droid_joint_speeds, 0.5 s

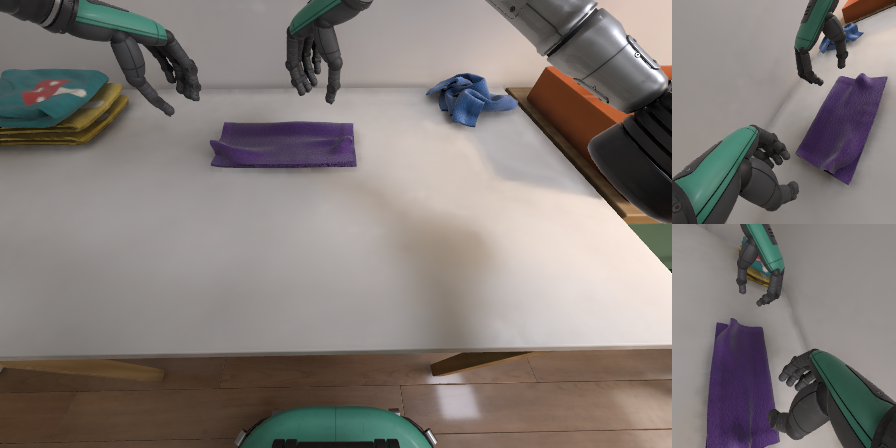R joints 110 17 -66 70 81 -75 -2, 666 33 894, 0 -1 -100, 60 80 -1, 42, tips 15 18 124, 21 75 125, 4 76 125, -13 76 122, -27 78 109. L joints -32 117 62 96 108 -52 -2, 639 254 893, 6 -5 -100, -85 52 -8, 32, tips 15 -23 125, 21 -70 125, 4 -71 125, -12 -71 122, -28 -72 109. Torso joints 80. Base. Head 0 32. Camera 246 0 1086, 59 0 -81, 0 -100 0

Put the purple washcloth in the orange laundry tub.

[-0.04, -0.25, 0.08, -0.33, 0.22, -0.07, -0.67, 0.54, 0.000, 0.000, 0.000, 0.000, 0.000, 0.000, 0.000, 0.000, 0.000, 0.000, 0.000, 0.000, 0.000, 0.000, 0.000, 0.00, 0.00, 0.00, 0.00, 0.00, 0.00, 0.00, 0.67, 0.000, 0.000, 0.000, 0.000, 0.000, 0.000, 0.000, 0.000, 0.000, 0.000, 0.000, 0.000, 0.000, 0.000, 0.000, 0.000, 0.000, 0.000, 0.000, 0.00, 0.00]
